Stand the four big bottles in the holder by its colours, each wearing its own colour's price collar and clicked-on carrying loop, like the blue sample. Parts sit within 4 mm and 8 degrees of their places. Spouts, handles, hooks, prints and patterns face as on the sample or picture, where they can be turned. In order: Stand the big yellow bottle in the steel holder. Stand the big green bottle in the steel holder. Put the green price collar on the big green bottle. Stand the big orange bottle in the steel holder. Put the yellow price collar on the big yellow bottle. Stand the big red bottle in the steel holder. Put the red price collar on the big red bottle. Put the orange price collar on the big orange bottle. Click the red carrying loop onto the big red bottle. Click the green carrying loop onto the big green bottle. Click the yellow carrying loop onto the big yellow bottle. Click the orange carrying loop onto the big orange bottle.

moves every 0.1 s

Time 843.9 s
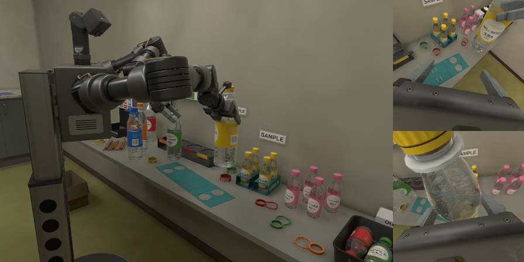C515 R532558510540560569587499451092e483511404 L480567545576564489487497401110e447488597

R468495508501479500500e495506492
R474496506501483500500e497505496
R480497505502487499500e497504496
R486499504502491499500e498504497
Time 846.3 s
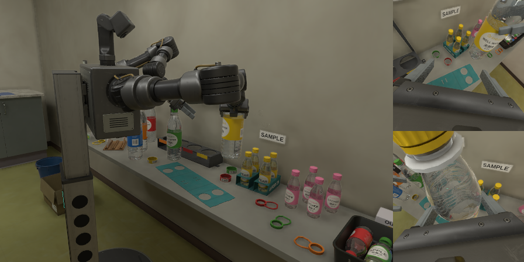C515 R543559539512558580599499485092e516514423 L499566566578563498498498400110e463487614

R505500509 B500500548
L505504508 B501500558
B501500565
R494493497 L494497498 B500500570
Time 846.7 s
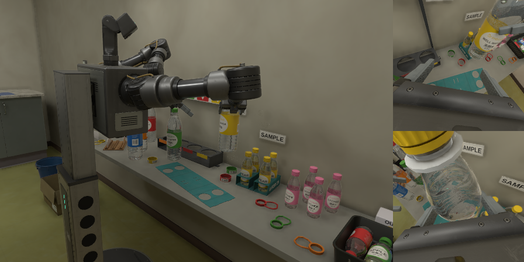C515 R542561569497559581600500503092e533514446 L494567587576564511517497401110e448488625

B499500573
R495494499 B499500578
R499496501501499500500 B500500578
B500500575
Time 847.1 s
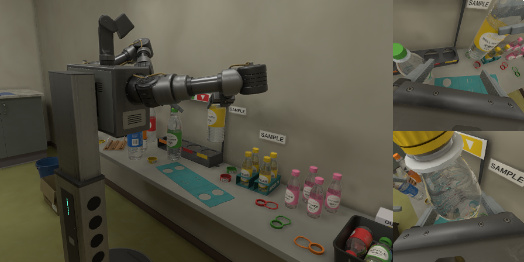C515 R528560601478559578596500527092e548514479 L477567607572564528539497408110e424488634

B500500573
B500500568
B500500561
B500500551
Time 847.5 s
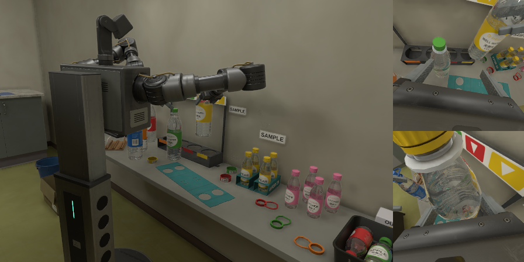C515 R513560623465559573590500544092e555514512 L462567620566564541555497416110e402488638

R501496498 B500500542
B500500531
R502496497 B500500520
R500495496501501500500 L500499497
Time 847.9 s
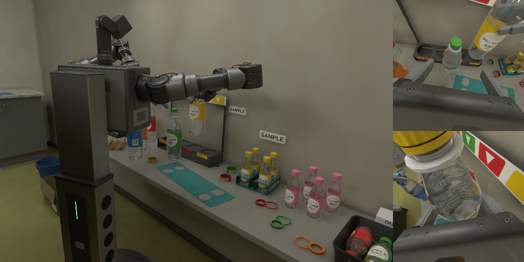C515 R504560635457559568585500553092e556514528 L452567627561564547563497422110e392488638

R500495495
R500495496 L500499497
hold
hold
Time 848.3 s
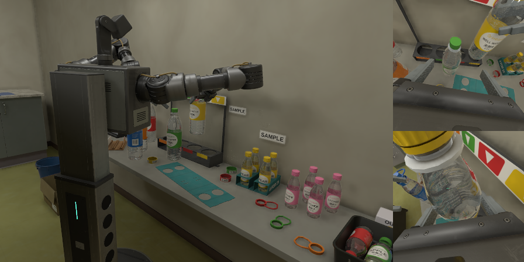C515 R504560634458559569585500552092e557514528 L453567626561564547563497422110e392488638

L498499500
hold
hold
R499495498501500501500
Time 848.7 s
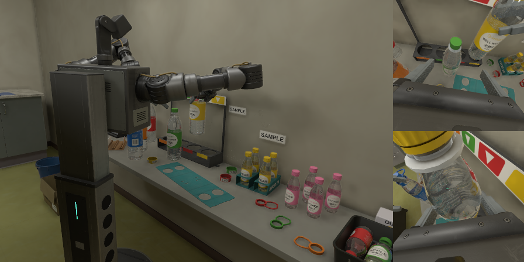C515 R504560634458559569585500552092e557514528 L453567626561564547563497422110e392488638

hold
hold
R503499499 L502506503501499500500e505500497
R508503499 L505514508501498500500e509500493
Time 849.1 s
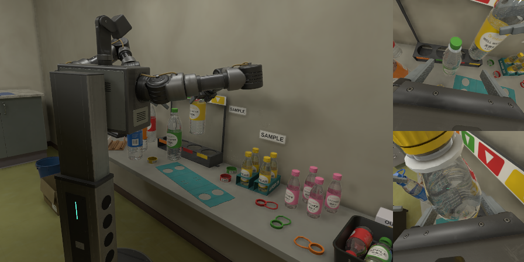C515 R504561634458559569585500552092e557514527 L453568627561563548563498423110e392488637

R515511500 L510525513501495500500e516502490
R519517501 L513531516500493501500e520505488
R523523501 L512530517499493502500e518508490
R525526501501499500500 L510525516499494503500e512511497
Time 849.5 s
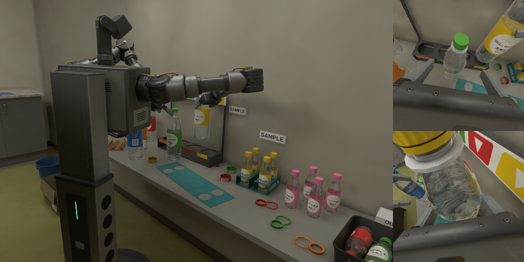C515 R513570635458559569585500552092e557518526 L459580633555565553570499428110e399490633

R526529501 L505518510498496503500
R524528500 L502512505
R519523499 L499506501499499501500
R513517498
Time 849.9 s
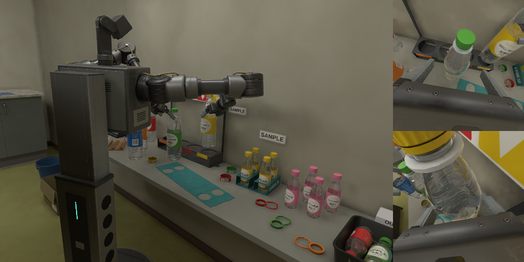C515 R522582635457559569585500553092e558523525 L460585636552567553572500431110e400494634

R507511498501499501500
R503506498
R500500498
hold
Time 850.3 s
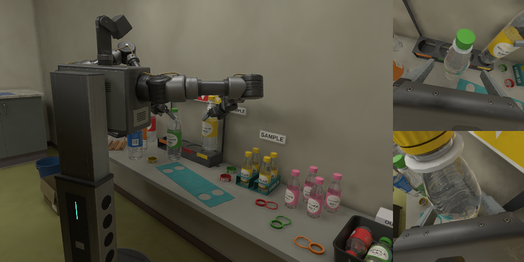C515 R524586635457558569584500553092e558525526 L460585636552567553572500431110e401494634

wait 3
L499499499
hold
R499495499 L498498498
hold
